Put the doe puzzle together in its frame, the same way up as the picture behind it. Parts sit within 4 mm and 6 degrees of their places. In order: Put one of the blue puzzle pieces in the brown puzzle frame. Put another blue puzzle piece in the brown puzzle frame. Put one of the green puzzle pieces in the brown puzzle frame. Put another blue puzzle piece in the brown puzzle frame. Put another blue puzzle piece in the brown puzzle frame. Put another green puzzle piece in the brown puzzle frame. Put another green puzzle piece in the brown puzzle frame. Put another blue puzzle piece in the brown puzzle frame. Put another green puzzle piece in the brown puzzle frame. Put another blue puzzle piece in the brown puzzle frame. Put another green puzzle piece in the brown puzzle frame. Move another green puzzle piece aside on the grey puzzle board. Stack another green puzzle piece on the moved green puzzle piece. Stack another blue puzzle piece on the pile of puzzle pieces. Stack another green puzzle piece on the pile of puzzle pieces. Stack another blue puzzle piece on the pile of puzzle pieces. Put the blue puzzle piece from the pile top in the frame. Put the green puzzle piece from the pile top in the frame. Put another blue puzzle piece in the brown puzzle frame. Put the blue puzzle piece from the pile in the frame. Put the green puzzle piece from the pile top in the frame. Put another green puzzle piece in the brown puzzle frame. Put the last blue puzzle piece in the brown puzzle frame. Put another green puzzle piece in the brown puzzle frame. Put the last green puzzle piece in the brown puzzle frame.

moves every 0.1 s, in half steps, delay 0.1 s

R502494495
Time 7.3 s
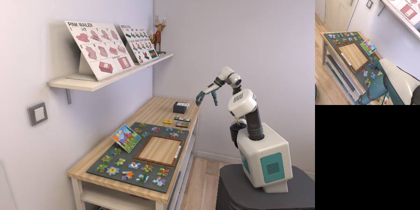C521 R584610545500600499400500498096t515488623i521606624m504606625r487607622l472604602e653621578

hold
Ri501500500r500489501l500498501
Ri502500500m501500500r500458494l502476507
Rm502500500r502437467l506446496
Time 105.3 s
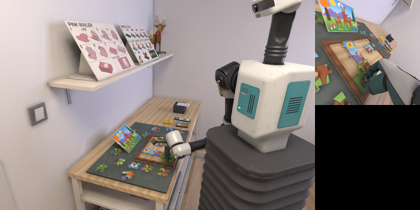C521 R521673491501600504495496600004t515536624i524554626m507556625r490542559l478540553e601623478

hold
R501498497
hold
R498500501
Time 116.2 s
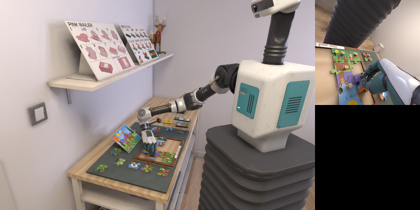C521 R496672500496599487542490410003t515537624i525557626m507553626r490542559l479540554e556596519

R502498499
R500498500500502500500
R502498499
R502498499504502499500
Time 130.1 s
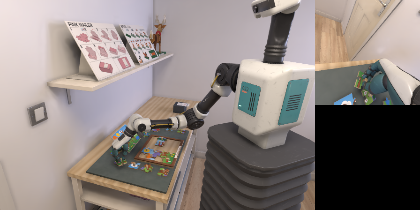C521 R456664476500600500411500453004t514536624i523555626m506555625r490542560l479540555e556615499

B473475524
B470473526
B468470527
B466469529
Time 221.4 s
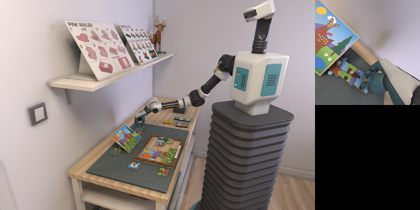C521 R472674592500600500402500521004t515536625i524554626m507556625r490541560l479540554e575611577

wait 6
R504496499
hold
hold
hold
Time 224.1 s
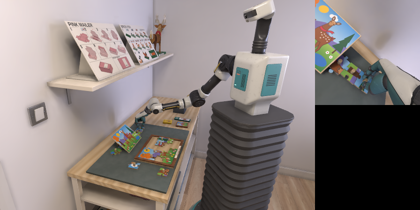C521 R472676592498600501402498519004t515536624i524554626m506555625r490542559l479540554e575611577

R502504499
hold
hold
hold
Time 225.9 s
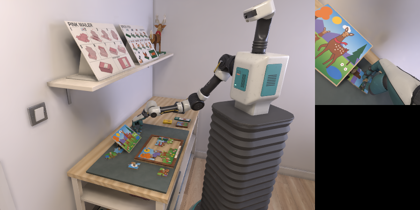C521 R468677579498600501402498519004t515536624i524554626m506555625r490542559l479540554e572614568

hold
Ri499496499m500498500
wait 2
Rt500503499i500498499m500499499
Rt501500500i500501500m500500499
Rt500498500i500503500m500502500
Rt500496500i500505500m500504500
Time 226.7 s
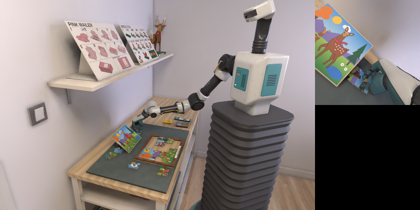C521 R468677579498600501402498519005t515535624i524554626m506556625r490542559l479540554e572614567

Rt500492500i500512500m500509500r500500502l500500501
Rt500494500m500509500r500500503l500500502
Rt500498500i500507500m500505500r500500503
Ri500501500r499500503l500500502
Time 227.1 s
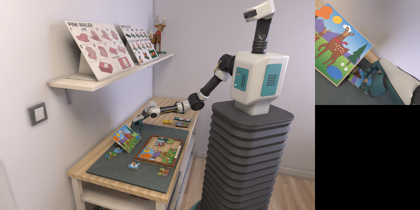C521 R468677579499600501402498519022t515528624i524565626m506565625r490542561l478540555e572614567

R502486499
R502472499r500500502l500500502
R502458499499506498500r500500502
R502450499499520498500
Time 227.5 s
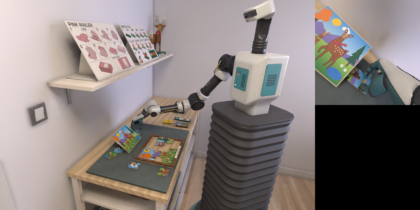C521 R468674579498600501402498519021t515529624i524565626m506565625r490542564l478540557e572614568

R503460501499532498500r500499501l500499501
R502484499499538498500r500499501
R504506499499532498500
R501518497500518500500l501500501
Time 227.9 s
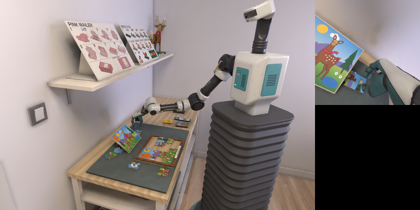C521 R468669580500600500408500540021t515529624i524565626m506565625r490541565l478539559e572614568

R502516499l501500501
hold
hold
hold
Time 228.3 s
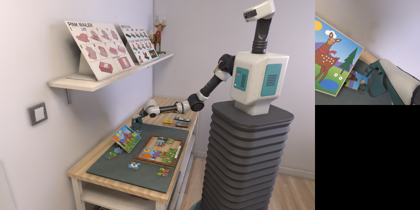C521 R468672580500600500410500544021t515529624i524565626m506565625r490540566l479539560e571614565

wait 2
R503508497t500505500i500494499m500496500
R504518499
R504522499t500505500i500494500m500496500
R502516499t500504500i500496500m500496500
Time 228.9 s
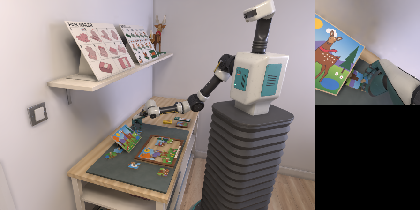C521 R468674579500600500410500544014t515532624i524560625m506562625r490540566l479539560e571614564

R501508497t500504500i500496500m501496500
Rt500504500i500495500m501496500
Ri500495500m500495500
Rt500503499i499499499m500499499
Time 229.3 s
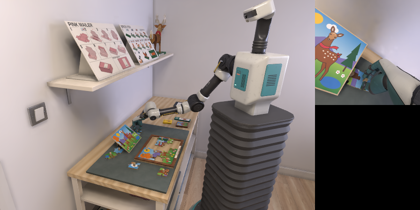C521 R468677579500600500410500544006t515536625i524556626m507558625r490540566l479539560e570615563

Rt501506498i499499499m499498499r500500498l500500498
Rt501507498r500500497
Rt501507498i499497499m500496499l501500497
Ri499496499r500500497
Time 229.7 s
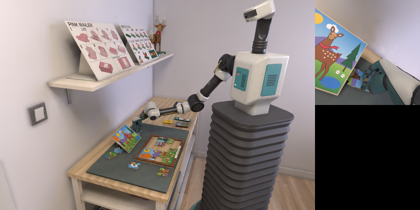C521 R469677579500600500410500544004t515537624i524556625m506557625r490540564l478539558e570615563

Rr500500497l501501498
R501496497l500500498
R497496486
R492496473500502500500r500501498l500501498
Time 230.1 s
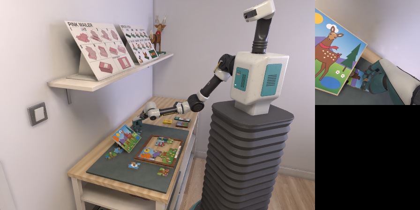C521 R468677579500600500410500544004t515537624i524555626m507557626r490540561l479540555e570615563

R488496462
R489496459
R490496463500502500500
R493496471
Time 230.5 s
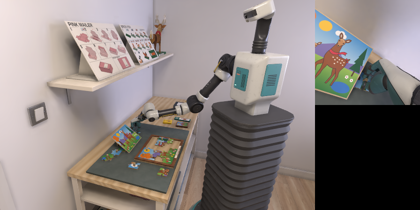C521 R466676573500600500410500545004t515537624i524555626m507557626r490541559l479541554e568615558

R496496484
hold
hold
hold
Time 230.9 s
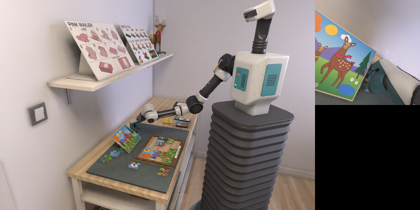C521 R465676570500600500411500545004t515537624i524555626m507557626r490541559l479541554e567615555

hold
R506496511
R511496524
R514496537
R516496543
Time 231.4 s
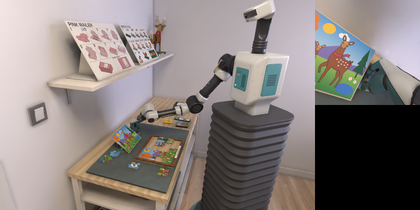C521 R466677572500600500411500545004t515537624i524555626m507557626r490541559l479541554e567615557

R517496545
R519496544
R518496542
R517496545
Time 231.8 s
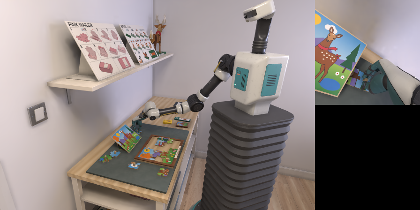C521 R468676579500600500411500545004t515537624i524555626m507557626r490541559l479541554e570614563

R515496541
R515496539
R512496532
R511496524
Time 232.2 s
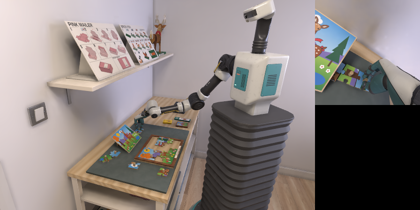C521 R471677589500600500411500545004t515537624i524555626m507557626r490541559l479541554e573613570

R506496511t500506499m499496498
R503492501
R501476497
R505458492
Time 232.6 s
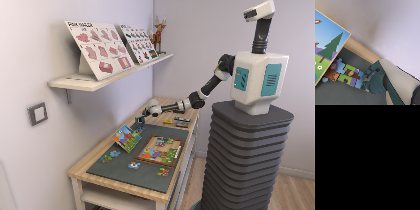C521 R472676592500600500411500545004t515537625i524555626m506557625r490541559l479541554e574613572

R522444473
R539446451
R554462433500502500500
R562482421
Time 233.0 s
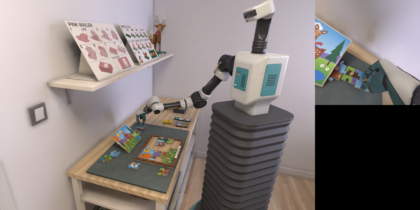C521 R476668588500600500411500545004t515537625i524555626m506556625r490541559l479541554e579613576

R567496415
R566498413499502498500
R566498413
R565498416500502500500
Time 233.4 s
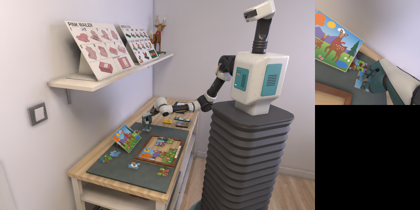C521 R488666572500600500412500547004t515537625i524555626m506556625r490541559l479541554e591619572

R559504424
R549510437
R531522458
R514530480
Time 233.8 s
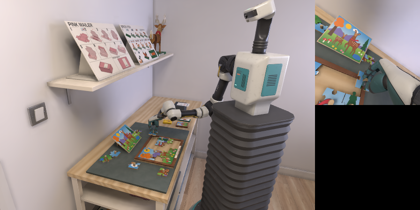C521 R500667557500600500412500547004t515537625i524555626m506556625r490541559l479541554e601625561

R502526495
R499514498
hold
R501498497
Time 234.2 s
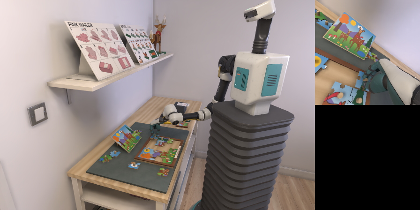C521 R502672555500600500412500547004t515537625i524555626m506556625r490541559l479541554e603626557

hold
Rt499506498m500497499
hold
hold
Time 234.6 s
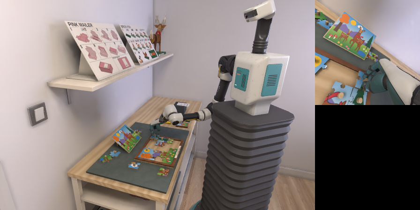C521 R502672555500600500412500547004t515537625i524555626m506556625r490541559l479541554e603626557

hold
hold
hold
R499498498
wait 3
R499498498500502500500
R500500496502506499500
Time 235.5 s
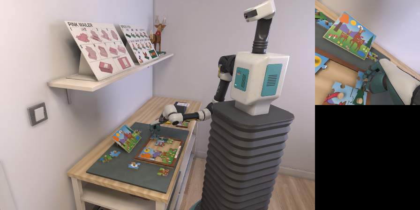C521 R502672555500600500412500547004t514537625i524555626m506557626r490541559l479541554e603626557

R500502496
R500504496
R499504498
Rt501506498
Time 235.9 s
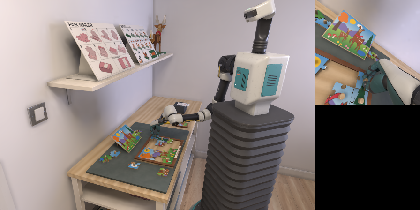C521 R501673554500600501413500550004t514537625i524555626m506557626r490541559l479541554e602626556

hold
R501498497
hold
R504498499
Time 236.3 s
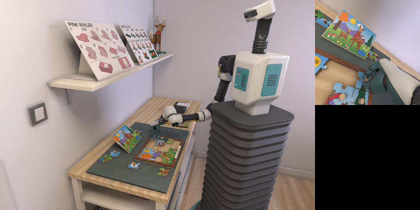C521 R501673554500600501413500550004t514537624i524555626m506557626r490541559l479541554e602626556

R503498501
R499498503
hold
R497498497
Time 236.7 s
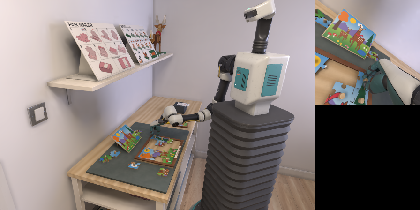C521 R502674555500600501413500550004t514537624i524555626m506557626r490541559l479541554e603626556

R500498494
R502498495
R504500499
R502502499
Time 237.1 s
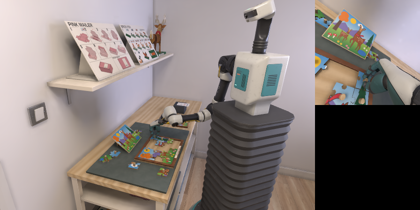C521 R501674554500600501413500550004t514537624i524555625m506557626r490541559l479541554e602626555

R500504500502502499500
R499504498
hold
hold
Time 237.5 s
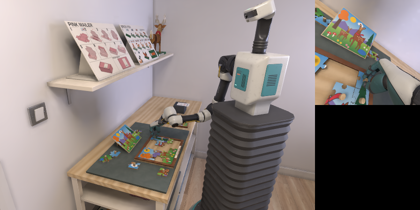C521 R501675555501600501414500550004t514537624i524555625m506557626r490541559l479541554e602626555

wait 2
Rt501503499i500499499m500498499
Rt500499500i500500501m500499500
Rt500498500i500502500m500502500
Rt500496500i500504500m500505500
Rt500492500i501510499m500509500r500500502l500499501
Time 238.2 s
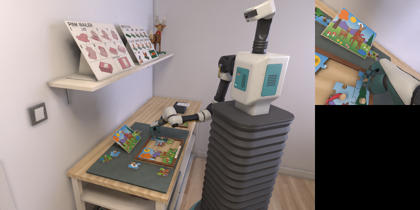C521 R501675555501600501414500550007t514535625i524556626m506558626r490541559l479541554e602626555

Rt501493500i500510500l500499504
Rt501496500i500506500m500504500
Ri499501500m501500500r500500502l501499504
R500486500r500500502
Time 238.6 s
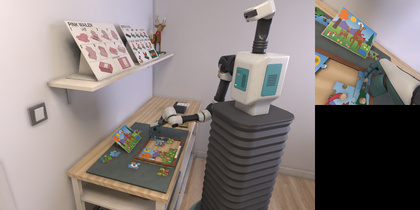C521 R501675554501600501414500550022t515529625i524565625m506566626r490541561l478540557e602626555

R498466501r500500502
R480456514500502500500r500500502l500500501
R449464536500506500500r500500502
R422478555498512501500
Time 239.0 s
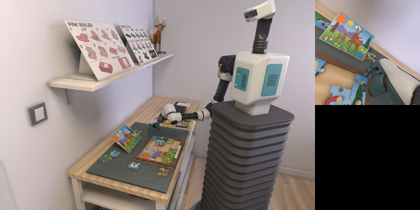C521 R499669556500600501414500551021t515529625i523565625m507565626r490541564l479539559e601626556

R412490563498516501500r500500502
R409494566500516500500r500499501
R409496566500516500500r500499501
R416496561501516502500
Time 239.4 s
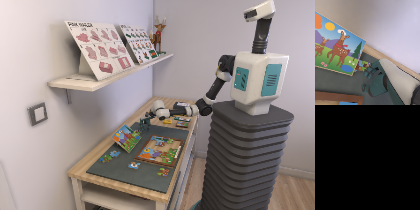C521 R482668569501600500420501559021t515529625i523565625m507565626r490540566l479539559e584621561

R427498555501514502500
R446506539501508502500
R470518522
R492522507
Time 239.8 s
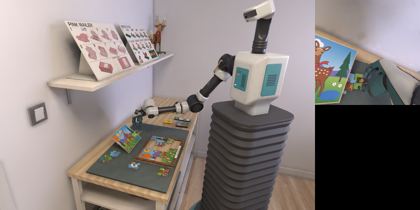C521 R468669579501600500425501566021t515529625i523565625m507565626r490540566l479539559e568614560

R500512500
hold
hold
hold
hold
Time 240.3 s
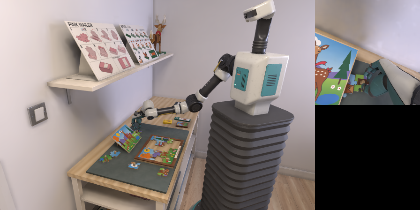C521 R467672580500600500424500566021t515529625i523565625m507565626r490540566l479539559e566614559

hold
R504496499
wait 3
R504506499t500505500i500495500m500494500
R506514498
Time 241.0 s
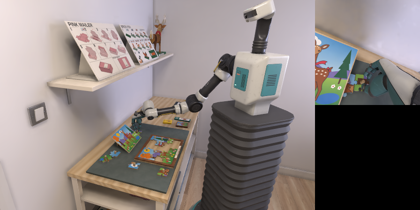C521 R467672580500600500424500565021t515529625i523565625m507565626r490540566l479539559e567614559

R506520498t500505500i500495500m500494500
R504516499t500505500i500495500m500494500
R502508499t500505500i500495500m500494500
Rt500505500i500495500m500494500
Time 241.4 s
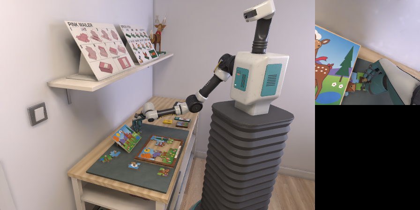C521 R468676580500600500424500565009t515534625i524559625m507558626r490540566l479539559e567614558

R504498499t500502499i500499499m500498499
Rt501506498i499498499m499497498r500500498l500500499
Rt501507498r500500497l500500497
Rt500507498i499496499l501500497
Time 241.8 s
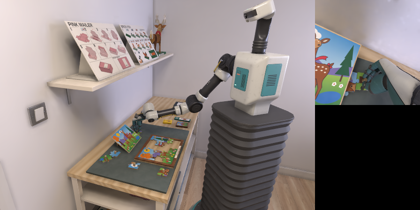C521 R468676580500600500424500565005t515536625i524557625m506554626r490540565l479539559e567614558

Rr500500497
Rt500505499r500500497l501501498
Rr500501498
R503496501l500501499
R506496511
R510496522
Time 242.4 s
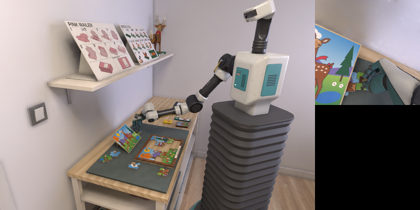C521 R468676580500600500424500565004t515536625i524557626m506554625r491541561l479540555e567614558

R513496534
R515496539
R517496541
R516496537
